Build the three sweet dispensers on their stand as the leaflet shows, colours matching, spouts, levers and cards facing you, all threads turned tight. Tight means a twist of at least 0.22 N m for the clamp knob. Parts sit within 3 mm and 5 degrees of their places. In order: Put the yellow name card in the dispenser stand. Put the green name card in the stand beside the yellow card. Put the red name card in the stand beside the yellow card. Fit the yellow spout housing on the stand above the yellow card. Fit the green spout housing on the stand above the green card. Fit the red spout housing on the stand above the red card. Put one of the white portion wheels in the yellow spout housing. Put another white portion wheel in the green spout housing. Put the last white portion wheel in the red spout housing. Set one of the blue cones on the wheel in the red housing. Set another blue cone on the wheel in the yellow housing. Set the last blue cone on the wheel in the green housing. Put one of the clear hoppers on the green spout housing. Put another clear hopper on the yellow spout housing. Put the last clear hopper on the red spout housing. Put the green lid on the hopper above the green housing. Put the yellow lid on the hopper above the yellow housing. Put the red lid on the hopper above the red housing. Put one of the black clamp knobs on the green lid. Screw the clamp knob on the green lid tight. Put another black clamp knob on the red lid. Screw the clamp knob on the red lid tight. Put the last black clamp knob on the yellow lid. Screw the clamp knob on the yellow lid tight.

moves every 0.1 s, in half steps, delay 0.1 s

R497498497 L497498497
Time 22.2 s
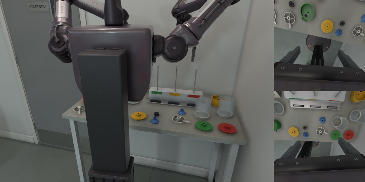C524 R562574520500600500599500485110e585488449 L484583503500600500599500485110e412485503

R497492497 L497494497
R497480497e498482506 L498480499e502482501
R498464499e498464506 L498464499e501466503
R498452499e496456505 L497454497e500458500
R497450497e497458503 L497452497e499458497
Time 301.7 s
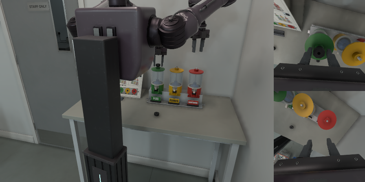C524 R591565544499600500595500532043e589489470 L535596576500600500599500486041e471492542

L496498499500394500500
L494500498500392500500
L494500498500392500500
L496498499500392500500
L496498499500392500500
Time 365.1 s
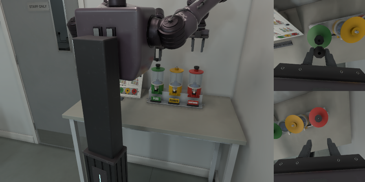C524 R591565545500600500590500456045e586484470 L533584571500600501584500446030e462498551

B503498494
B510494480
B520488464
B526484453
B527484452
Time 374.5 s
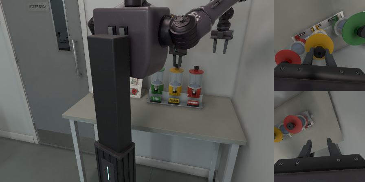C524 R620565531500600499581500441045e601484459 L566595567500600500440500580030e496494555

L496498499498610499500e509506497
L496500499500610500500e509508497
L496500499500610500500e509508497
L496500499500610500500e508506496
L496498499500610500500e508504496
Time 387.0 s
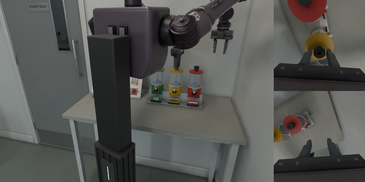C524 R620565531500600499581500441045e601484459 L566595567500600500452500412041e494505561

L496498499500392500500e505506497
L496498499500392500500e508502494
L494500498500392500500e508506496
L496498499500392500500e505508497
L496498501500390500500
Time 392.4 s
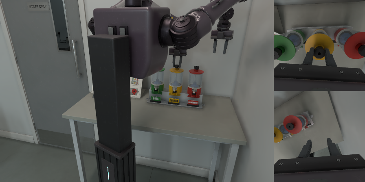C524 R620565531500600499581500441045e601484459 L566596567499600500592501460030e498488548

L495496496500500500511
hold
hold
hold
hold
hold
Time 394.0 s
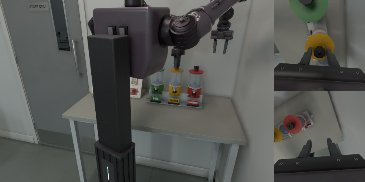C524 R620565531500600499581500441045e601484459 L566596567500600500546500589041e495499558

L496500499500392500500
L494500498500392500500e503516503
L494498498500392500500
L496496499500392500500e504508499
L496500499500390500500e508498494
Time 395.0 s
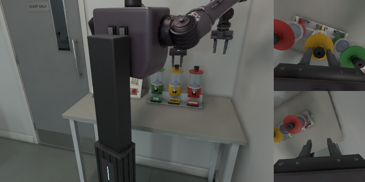C524 R620565531500600499581500441045e601485459 L566596567500600500400500496041e494505561

L496498499500390500500e508504496
L496500499500390500500e508504496
L494500498500392500500e508504496
L496498499500392500500e506502496
L496498499500390500500e508506496
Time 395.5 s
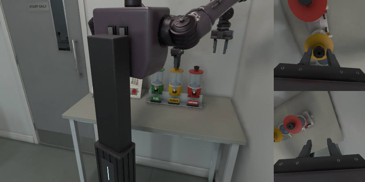C524 R620565531500600499581500441045e601484459 L566596567500600500454500411041e494505561

L496500499500392500500e508506496
L496500499500392500500e508500494
L496498501500392500500
L496498499500392500500e506520502
L494500500500392500500
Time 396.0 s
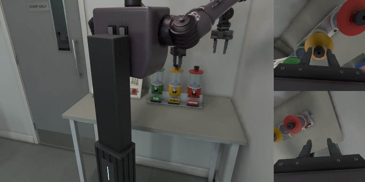C524 R620565531500600499581500441045e601484459 L567595567500600500553500416041e494506561

L494498500500416500460
L496498499500460500460
L496498499500490500460
hold
L496498499501502498467
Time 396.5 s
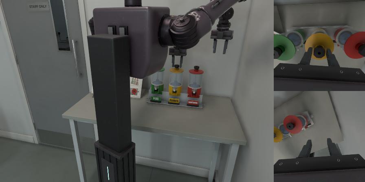C524 R620565531500600499581500441045e601484459 L566596567499600500592501460033e494509562

hold
L496498499500500500500
hold
hold
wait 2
L496498499500546500500
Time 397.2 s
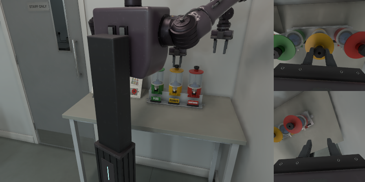C524 R620565531500600499581500441045e601484459 L566596567499600500592501460031e494509562

L496498499500594500500e506480489
L497498497500608500500
L497498497500608500500e507474485
L497498497500610500500
L497498497500610500500
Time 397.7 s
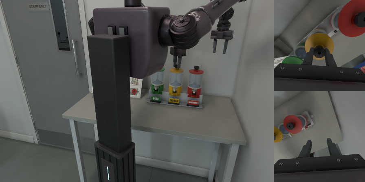C524 R620565531500600499581500441045e601484459 L566596567500600501538501407031e495504560

L497498497500610500500e508476484
L497498497500608500500
L495498496500608500500
L495498496500610500500
L495498496500610500500e506500494
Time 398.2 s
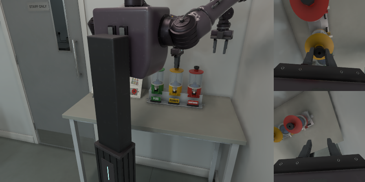C524 R620565531500600499581500441045e601484459 L566596567500600501438501421031e495496556

L495498496500608500500e509510499
L495498496500608500500e509506497
L495498496500610500500e509506497
L495498496500610500500e509508497
L495498496500608500500e509508497
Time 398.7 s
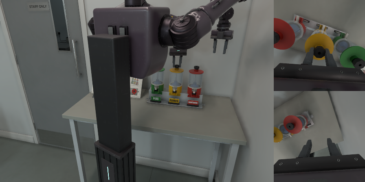C524 R620565531500600499581500441045e601484458 L566596567501600500401501515031e495495556

L495498496500608500500e512508496
L495498496500608500500e512508496
L494498498500610500500e512508496
L494498498500610500500e509508497
L494498498500608500500e509508497
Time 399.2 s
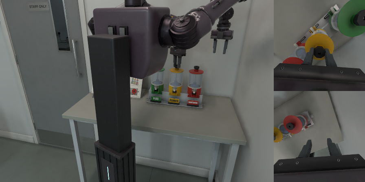C524 R620565531500600499581500441045e601484458 L566596567500600500464501593031e496495555

L494498498500608500500e509508497
L494498498500610500500e509508497
L494498498500610500500e508504494
L494498498500608500500e508504494
L494498498500608500500e508502494
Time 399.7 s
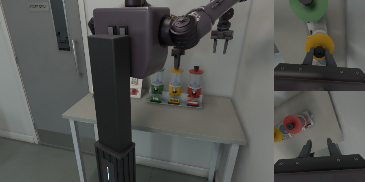C524 R620565531500600499581500441045e601484459 L566596567499600500563501577031e496495555

L496498499501610498500
L496498499501610498500
L496498499500608500500
L496498499500602500500
L496498499500564500500
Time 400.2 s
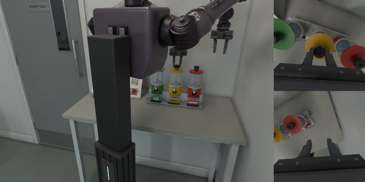C524 R620565531500600499581500441045e601484459 L566596567499600500599501484031e497491551

hold
hold
hold
L496498499500500500510
hold
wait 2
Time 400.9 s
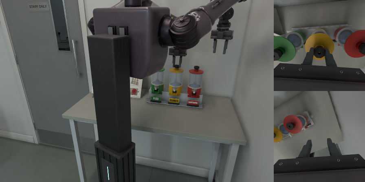C524 R620565531500600499581500441045e601484459 L566596567499600500590501457031e498489549

hold
hold
L496500499500476500500
L496500499501434498500
L496498499501408498500
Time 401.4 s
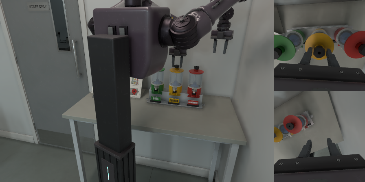C524 R620565531500600499581500441045e601484459 L566596567499600500593501464041e498489549

L496498501500400500500
L496500499500398500500
L496498499500398500500
L496498499500400500500
L494498498500398500500
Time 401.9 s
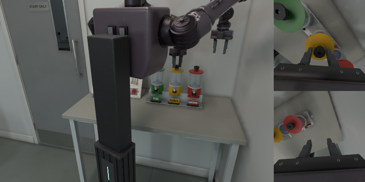C524 R620565531500600499581500441045e601484459 L566596567499600500584500554041e496496555

L494498500500422500460
L496500499500464500500
hold
L496498499
hold
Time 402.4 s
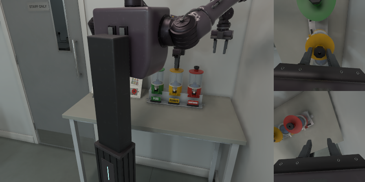C524 R620565531500600499581500441045e601484459 L566596567499600500543501590037e495500558

hold
hold
hold
L494498498500550500500
L496498499500598500500
L496498499500612500500
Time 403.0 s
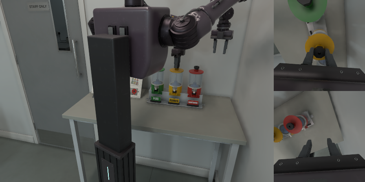C524 R620565531500600499581500441045e601484459 L566596567499600500565500576030e496499557

L496498499500608500500
L496498499498568499500
hold
L496498499500506500500
hold
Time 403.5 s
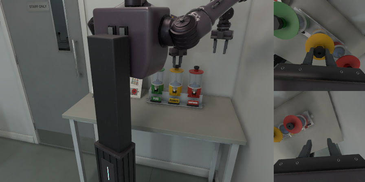C524 R620565531500600499581500441045e601484459 L566596567499600500597500526030e496494554

hold
L495498496500502500500
L495496496500500500514
hold
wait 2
L494496498
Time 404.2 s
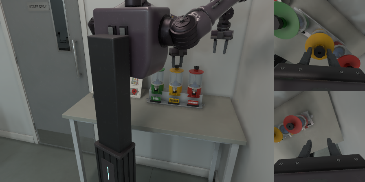C524 R620565531500600499581500441045e601484459 L566596566499600500597500525044e496494554

L494478498
L494458492
L484454459
L473460423500498500540
L469468409500498500540
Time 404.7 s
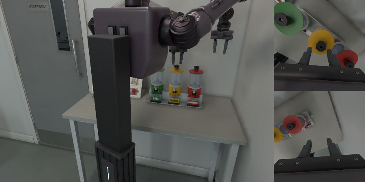C524 R620566531500600499581500441045e601484459 L565589562499600500597501525044e494489553

L469472409500500500540
L474478422499500502540
L478484434499500502540
L483490450500500500533
L487492468
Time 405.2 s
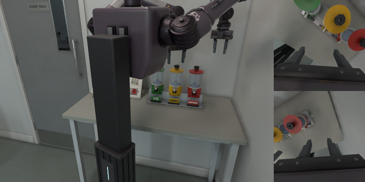C524 R620565531500600499581500441045e601484459 L558582540499600501597501526091e489482552

L491494482
hold
hold
hold
hold
hold
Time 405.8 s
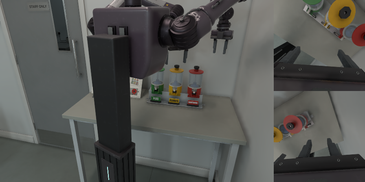C524 R620565531500600499581500441045e601484459 L557581535499600501597501526110e489481551

L497500501
hold
hold
hold
hold
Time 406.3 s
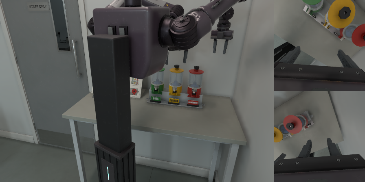C524 R620565531500600499581500441045e601484459 L557581535499600501597501526110e489482551

hold
hold
hold
hold
hold
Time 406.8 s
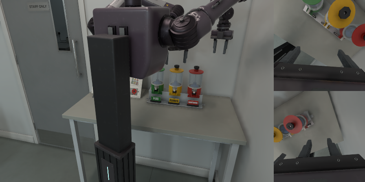C524 R620565531500600499581500441045e601484459 L557581535499600501597501526110e489482551

done
